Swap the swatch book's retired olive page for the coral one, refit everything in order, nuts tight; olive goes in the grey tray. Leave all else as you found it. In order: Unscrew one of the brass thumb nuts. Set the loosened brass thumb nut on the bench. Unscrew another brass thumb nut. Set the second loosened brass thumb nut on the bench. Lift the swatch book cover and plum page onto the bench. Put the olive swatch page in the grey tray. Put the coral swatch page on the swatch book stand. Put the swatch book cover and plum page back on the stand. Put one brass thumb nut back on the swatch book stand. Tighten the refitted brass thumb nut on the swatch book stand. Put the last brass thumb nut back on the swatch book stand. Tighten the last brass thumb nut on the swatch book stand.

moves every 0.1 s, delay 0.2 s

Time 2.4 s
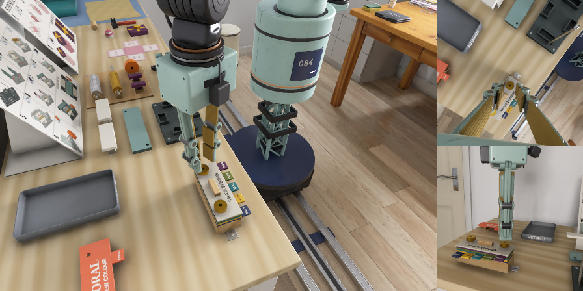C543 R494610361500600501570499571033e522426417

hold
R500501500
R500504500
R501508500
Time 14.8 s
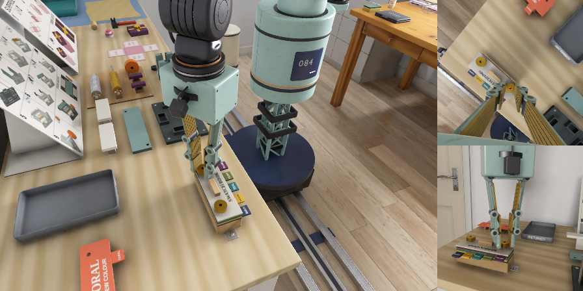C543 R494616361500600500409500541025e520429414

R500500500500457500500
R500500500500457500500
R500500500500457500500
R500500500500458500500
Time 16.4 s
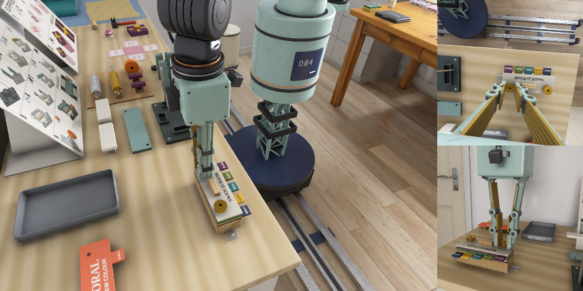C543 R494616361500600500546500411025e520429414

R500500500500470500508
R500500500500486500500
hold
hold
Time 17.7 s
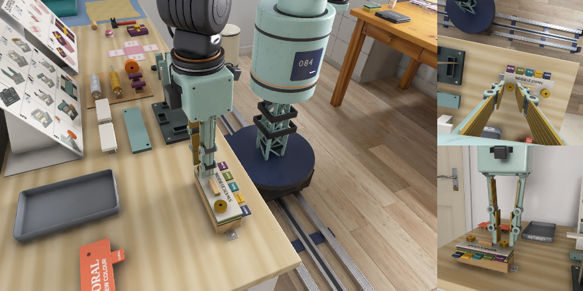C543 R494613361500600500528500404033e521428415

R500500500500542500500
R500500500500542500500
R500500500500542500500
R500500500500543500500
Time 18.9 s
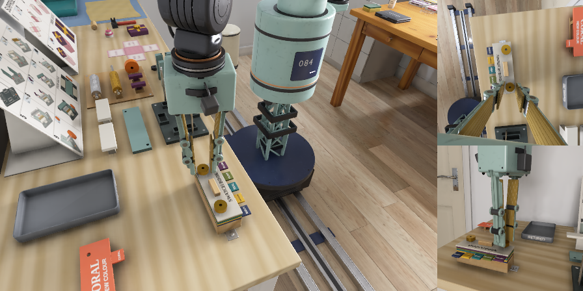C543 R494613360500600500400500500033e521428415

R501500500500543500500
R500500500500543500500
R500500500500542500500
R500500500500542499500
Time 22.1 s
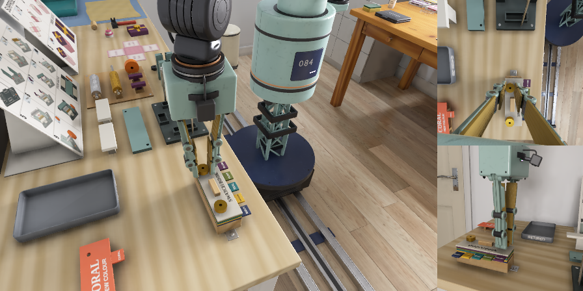C543 R494616361501600500592500540025e520429414

R500500500500457501500
R500500500500457500500
R500500500500458500500
R500500500500458500500
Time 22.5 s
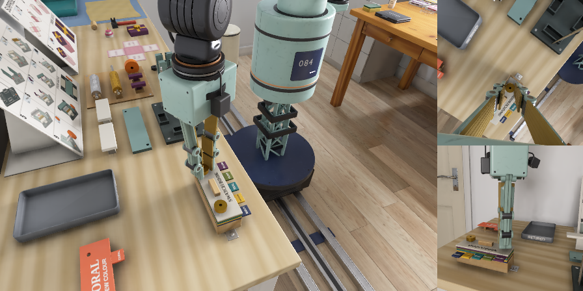C543 R494616361500600500551500586025e520429414

R500500500500458500500
R500500500500458500500
R500500500500457500500
R500500500500457500500
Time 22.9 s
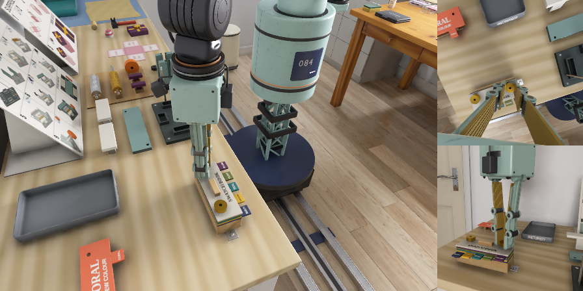C543 R494616361500600500493500600025e520429414

R500500500500457500500
R500500500500458500500
R500500500500458500500
R500500500500458500500
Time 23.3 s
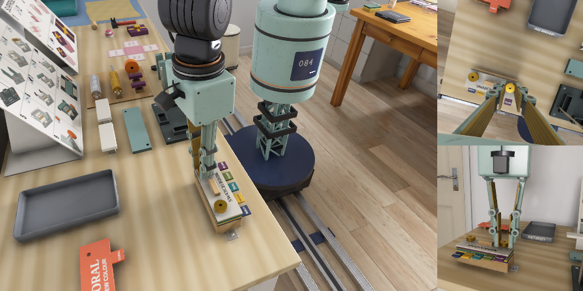C543 R494616361500600500436500577025e520429414

R500500500500458500500
R500500500500458500500
R500500500500458500500
R500500500500457500500
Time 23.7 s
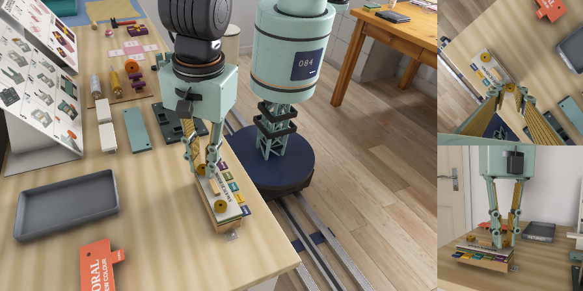C543 R494616361500600500404500526025e520429414

R500500500500457500500
R500500500500457500500
R500500500500458500500
R500500500500458500500
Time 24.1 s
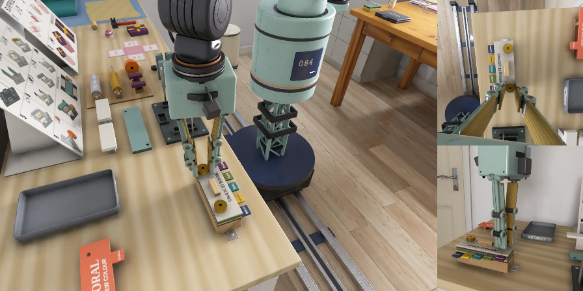C543 R494616361500600500406500465025e520429414

R500500500500458500500
R500500500500458500500
R500500500500457500500
R500500500500457500500
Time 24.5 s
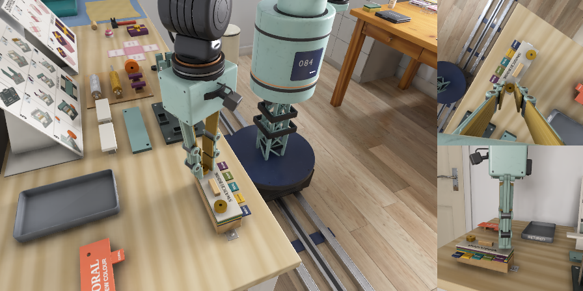C543 R494616361500600500443500418025e520429414

R500500500500458500500
R500500500500458500500
R500500500500458500500
R500500500500457500500
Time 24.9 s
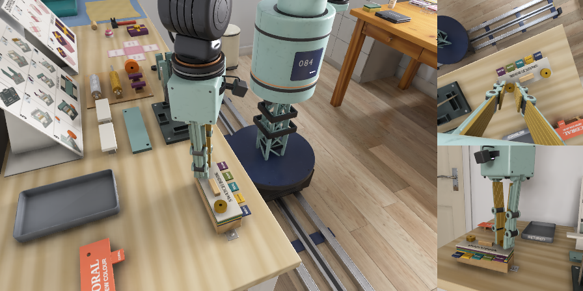C543 R494616361500600500500500400025e520429414

R500500500500458500500
R500500500500458500500
R500500500500458500510
R500500500500469500508
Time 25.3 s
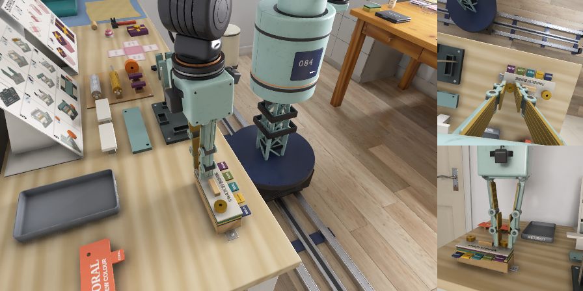C543 R494616361500600500558500419025e520429414

R500500500500486500500
hold
hold
hold
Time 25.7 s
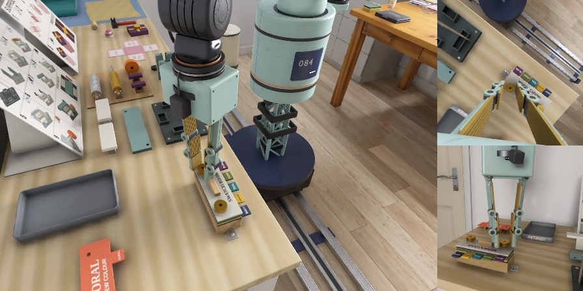C543 R494616361500600500578500438033e521429414

R500496500500508500500
R500493500500518500500
R500493500500530500500
R500498500500538500500
R500500500500542500500
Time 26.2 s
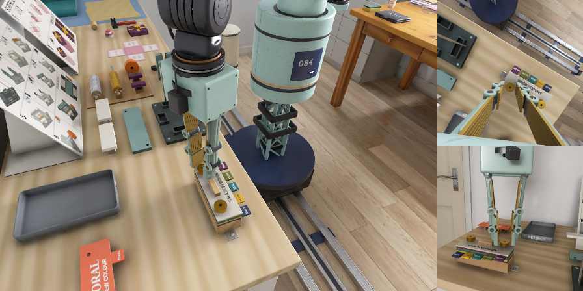C543 R494613361500600500561500421033e521428415

R500500500500543500500
R500500500500543500500
R500500500500543500500
R500500500500542500500
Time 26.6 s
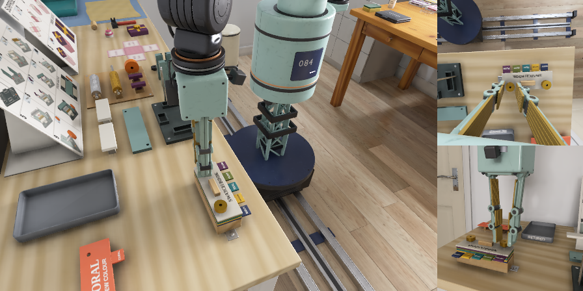C543 R494613361500600500504500400033e521428415

R500500500500542500500
R500500500500543500500
R500500500500543500500
R500500500500543500500
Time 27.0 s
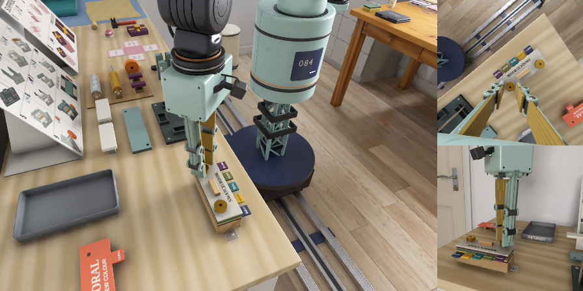C543 R494614361500600500446500416033e521428415

R500500500500542500500
R500500500500542500500
R500500500500542500500
R500500500500543500500
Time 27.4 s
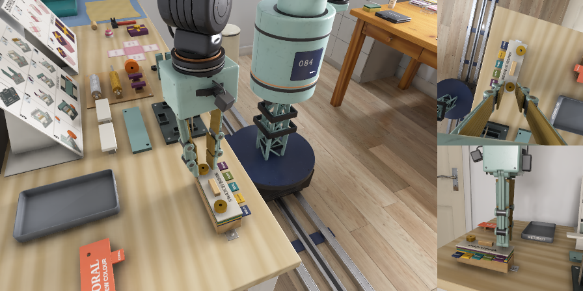C543 R494613361500600500407500463033e521428415

R500500500500543500500
R500500500500543500500
R500500499500543500500
R500500500500542500500
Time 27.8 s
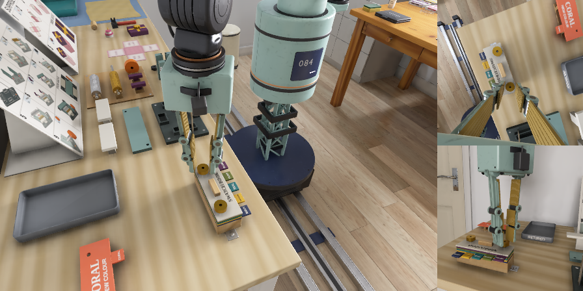C543 R494613361500600500403500524033e521428415

R500500500500542500500
R500500500500543500500
R500500500500543500500
R500500500500543500500
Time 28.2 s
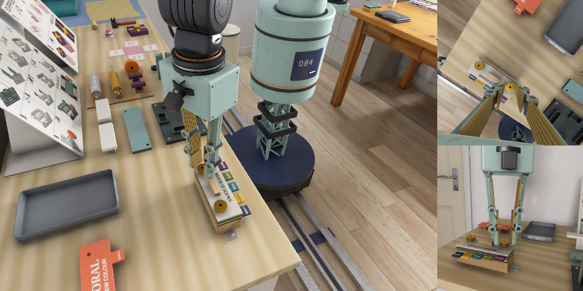C543 R494614361500600500435500576033e521428415

R500500500500542500500
R500500500500542500500
R500500500500543500500
R500500500500543500500
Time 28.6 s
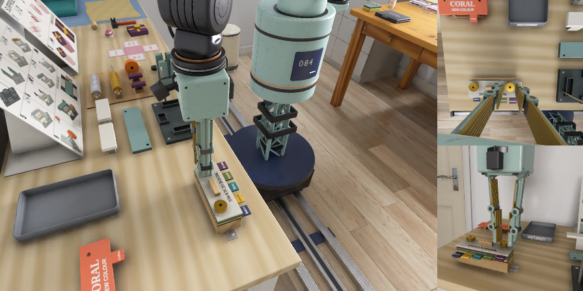C543 R494613361500600500491500600033e521428415

R500500500500543500500
R500500500500542500500
R500500500500542500500
R500500500500542500500
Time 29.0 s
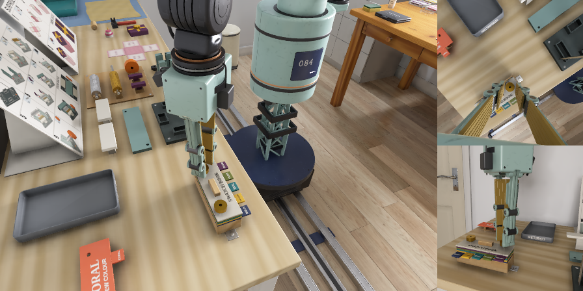C543 R494613361500600500551500586033e521428415

R500500500500543500500
R500500500500543500500
R500502500500539500500
R500505500500530500500
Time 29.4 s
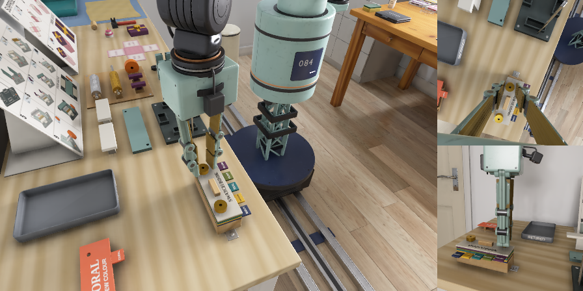C543 R494614361500600501591499541033e521428415

R500507499500519500500
R500505499500509500500
R500501500
hold
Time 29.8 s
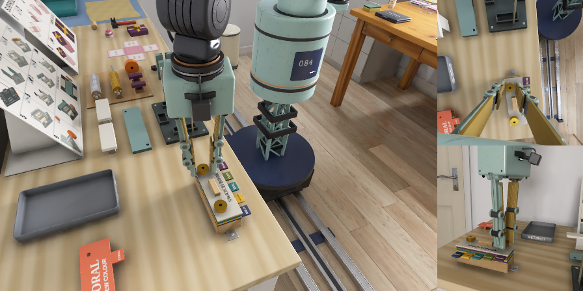C543 R494616360501600501599499511033e520430414

R500500500499499501483
hold
R501500500500500500500
hold
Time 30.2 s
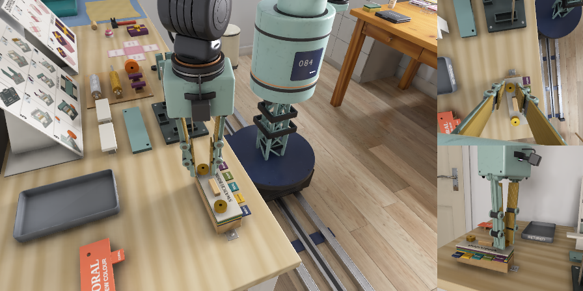C543 R494616360500600500599500511031e521429414

R500500501
hold
R500500501500492500500
R500500501500476500500
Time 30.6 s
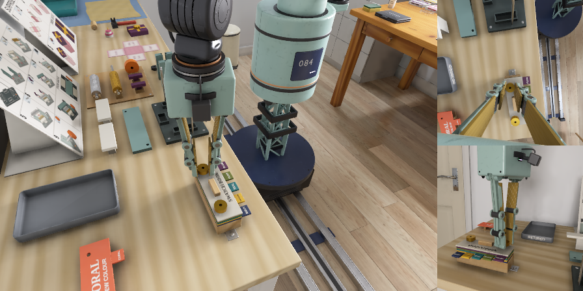C543 R494616360500600500599500511025e521429414

R500500501500463500500
R500500501500457500500
R500500500500457500500
R500500500500457500500
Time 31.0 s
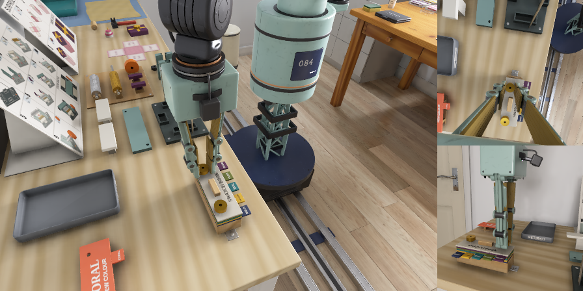C543 R494616360500600500585500553025e521429414

R500500500500457500500
R500500500500457500500
R500500500500458500500
R499500500500457500500
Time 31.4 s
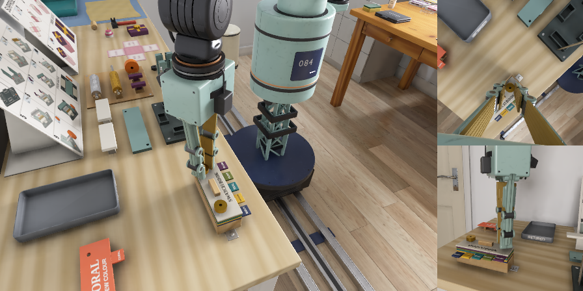C543 R494616360500600500538500592025e521429414

R499500500500457500500
R499500500500457500500
R500500500500458501500
R500500500500458501500
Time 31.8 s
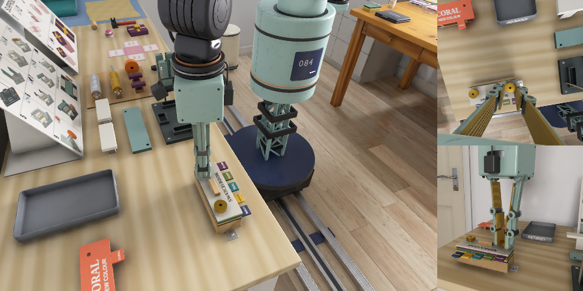C543 R494616361500600500478500597025e520429414

R500500500500458500500
R499500500500457500500
R499500499500457500500
R500500499500457501500
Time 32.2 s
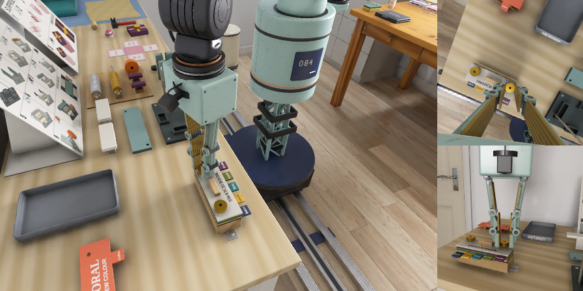C543 R494615361500600500426500567025e520429414

R500500499500458501500
R500500499500458500500
R500500499500457500500
R500500499500457501500
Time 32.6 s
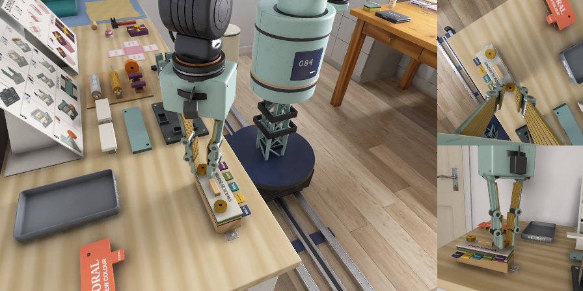C543 R494615361500600500401500512025e520429414

R500500499499458500500
R500500499500458500500
R500500499500457500500
R501500499500457501500
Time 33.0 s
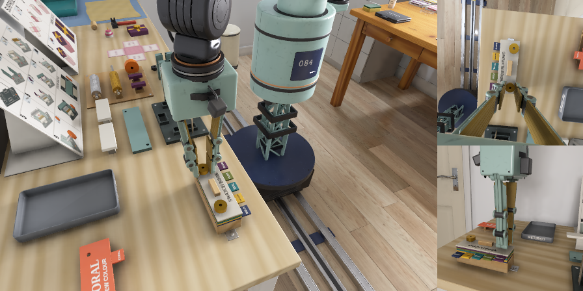C543 R494615361500600500412500452025e520429414

R501500499499458500500
R501500499500458500500
R500500500500457500500
R501500500500457500500
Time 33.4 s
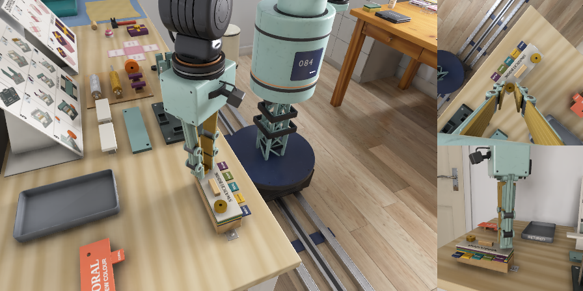C543 R494615361500600500456500410025e521429414

R501500500500458499500
R501500500500458500500
R501500500500457499500
R501500500500457500500
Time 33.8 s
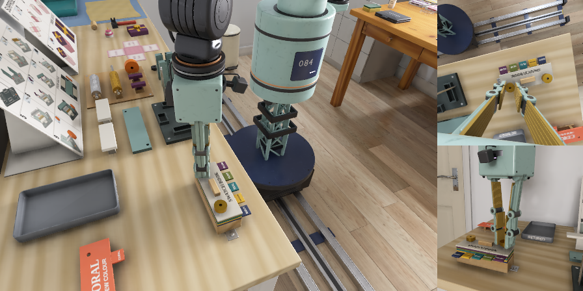C543 R494615361500600500516500401025e521429414

R501500500500458500500
R501500500500458500510
R501500500500470499508
R501500500500486499500
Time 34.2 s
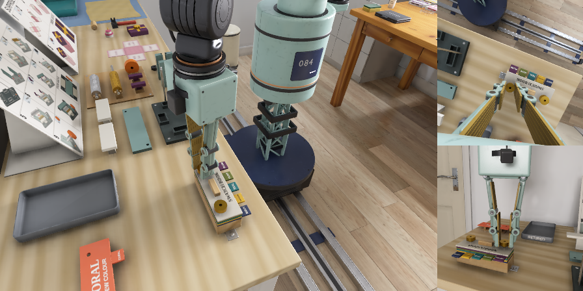C543 R494615360500600500570500429025e521429414

hold
hold
hold
R500496500500508500500
